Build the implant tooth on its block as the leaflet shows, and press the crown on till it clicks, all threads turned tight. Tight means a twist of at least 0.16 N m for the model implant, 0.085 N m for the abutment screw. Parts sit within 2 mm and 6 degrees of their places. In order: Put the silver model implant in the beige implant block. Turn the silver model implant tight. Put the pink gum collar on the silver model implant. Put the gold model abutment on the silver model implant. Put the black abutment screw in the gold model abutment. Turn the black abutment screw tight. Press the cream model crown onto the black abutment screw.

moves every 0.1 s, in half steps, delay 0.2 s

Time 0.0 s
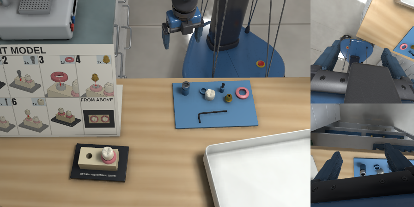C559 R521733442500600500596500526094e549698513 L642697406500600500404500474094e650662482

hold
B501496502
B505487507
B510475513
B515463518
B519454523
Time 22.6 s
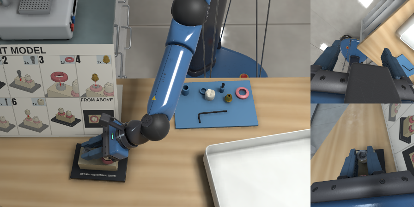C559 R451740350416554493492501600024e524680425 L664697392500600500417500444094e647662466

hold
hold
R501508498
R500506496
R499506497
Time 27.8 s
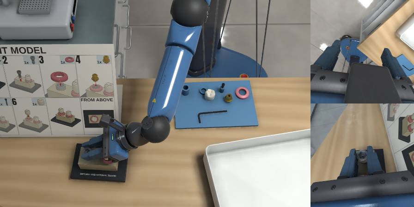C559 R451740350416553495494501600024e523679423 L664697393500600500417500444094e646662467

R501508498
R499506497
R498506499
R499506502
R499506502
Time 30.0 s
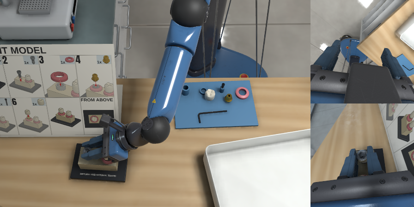C559 R451740350416554497497501600024e523677421 L664697393500600500417500444094e647662467

R498508499
R497506501
R497506503501498503500
hold
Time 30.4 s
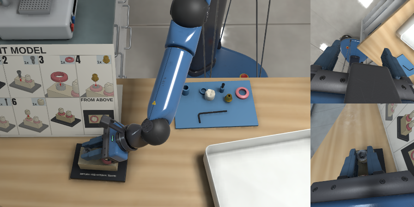C559 R451740350416554498498500600024e523676420 L664697393500600500417500444094e647662467

R498506499
R496504499
R494506500
hold
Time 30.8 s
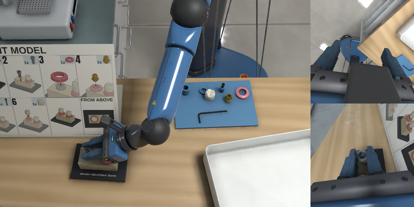C559 R451740350416554497497500600024e523677421 L664697393500600500417500444094e647662467

R490506498
R487506499
R486504499
R493506501
R499506502
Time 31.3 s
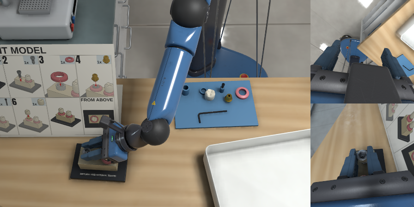C559 R451740349415553497497500600024e522676420 L664697393500600500417500444094e647662467

R499506504500502500500
R499506504
hold
R499506504
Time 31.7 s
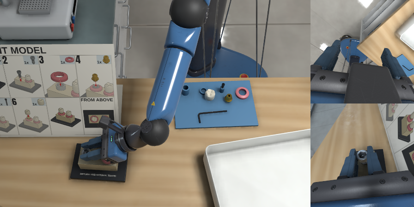C559 R450740349415553498498500600024e522676420 L664697392500600500417500444094e646662466

R499508504
hold
hold
hold
R496508505
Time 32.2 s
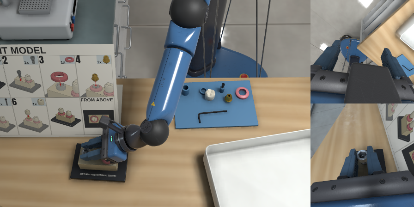C559 R450740349415553498498501600024e522676420 L664697392500600500417500444094e647662466

R495508507
R495508507
R494508509
R491508512
R493506512
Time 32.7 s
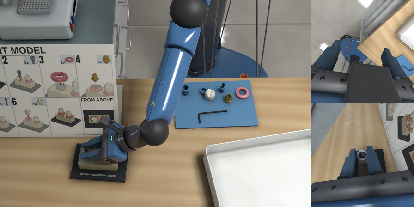C559 R450740349416554498498501600024e522676420 L664697392500600500417500444094e647662467

R492506514
R493508517
R492508520
R497500501500500500500
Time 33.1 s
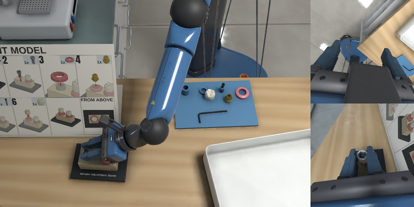C559 R450741350416554497497501600024e523678422 L664697392500600500417500444094e647662467

hold
hold
hold
hold
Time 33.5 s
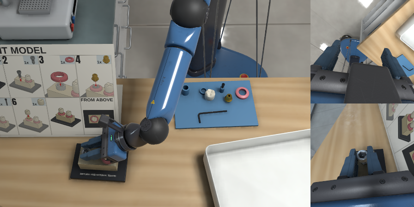C559 R450741350416554496497502600024e523678422 L664697392500600500417500444094e647662466

hold
R496500505500500500511
hold
hold
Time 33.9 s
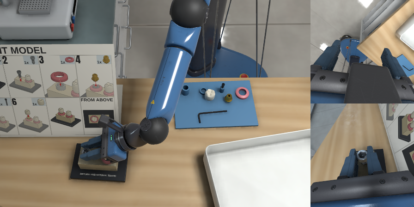C559 R450741350416554496497502600024e523678422 L664697392500600500417500444094e647662467

R497500503
hold
R500498500
R502498501
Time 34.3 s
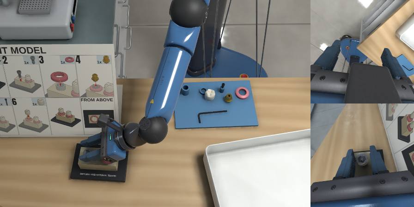C559 R450741350416554496497502600035e523678422 L664697392500600500417500444094e646662466

R510490502
R519480501
R523472501
R525470503503500499500
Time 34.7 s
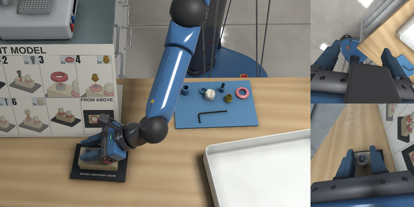C559 R451740350416554496497502600035e523679423 L664697392500600500417500444094e647662466

R516480502507500494500
R506492500511498489500
R498500499516496481500
R493506501524494473500
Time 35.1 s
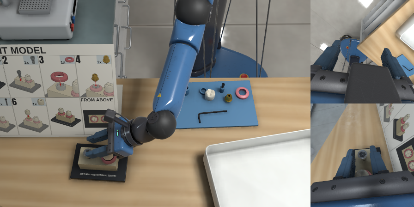C559 R456734351417556497497499600035e526682426 L664697392500600500417500444094e647662467

R492508503527490465500
R495506502527486459500
R495506502524482456500
R495504502520480454500
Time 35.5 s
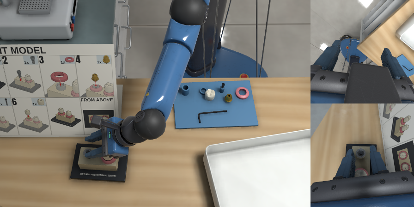C559 R455735351429571504490484598035e522678422 L664697392500600500417500444094e647662467

R496504500516478455500
R496504499512474453500
R496504500508472454500
R496502499503472456500
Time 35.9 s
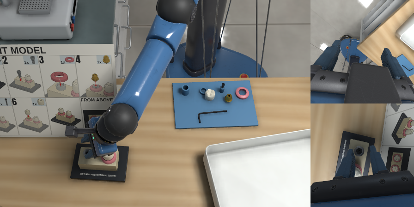C559 R454737351456589508468476591035e513670417 L664697392500600500417500444094e647662467

R496500499496474462500
R497498497494478467500
R499500497494484476500
R499498497495488485500
